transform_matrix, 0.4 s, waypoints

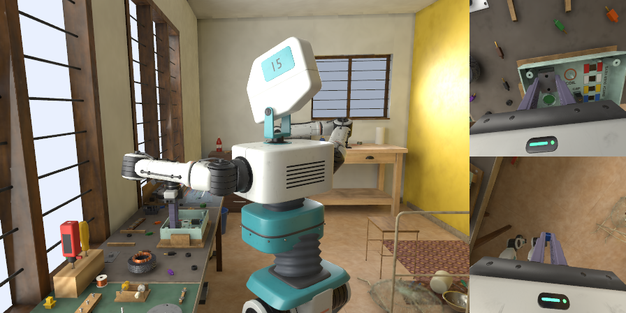R 379 -261 201, 0 0 -100, -20 -98 0, 13. L 508 219 71, 0 0 -100, 82 -57 0, 39. Base. Camera -743 705 576, 83 -54 -15, -55 -84 -2
right matrix: 0.979 -0.204 0.005 0.379 -0.204 -0.979 0.000 -0.261 0.005 -0.001 -1.000 0.201; gripper: 0.013
left matrix: 0.575 0.818 0.005 0.508 0.818 -0.575 0.003 0.219 0.005 0.002 -1.000 0.071; gripper: 0.039
base: 0.000 0.000 0.000

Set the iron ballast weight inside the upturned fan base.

right matrix: 0.979 -0.204 0.005 0.379 -0.204 -0.979 0.000 -0.261 0.005 -0.001 -1.000 0.202; gripper: 0.000
left matrix: 0.576 0.817 0.003 0.508 0.817 -0.576 0.000 0.219 0.002 0.002 -1.000 0.057; gripper: 0.000
